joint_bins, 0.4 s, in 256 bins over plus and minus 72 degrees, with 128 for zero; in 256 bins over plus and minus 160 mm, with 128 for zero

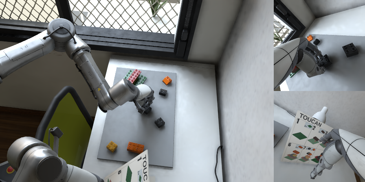R joints 98 27 -62 88 -116 95 -103, 602 99 1029, 0 0 -100, 100 0 0, 104, tips 9 -10 133, 25 112 135, 7 113 135, -11 113 131. L joints 46 79 -61 106 47 -87 111, 615 546 811, -1 0 -100, -39 -92 1, 26, tips 15 -27 134, 26 -70 135, 7 -70 135, -11 -44 70. Torso joints 608. Base. Camera 773 -36 1764, -18 55 -81, 94 33 1

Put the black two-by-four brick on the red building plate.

128 128 128 128 128 128 128 255 128 128 128 128 128 128 128 128 128 128 128 128 114 156 132 137 133 178 84 27 129 123 126 128 132 127 128 131 127 128 128 124 128 128 128 128
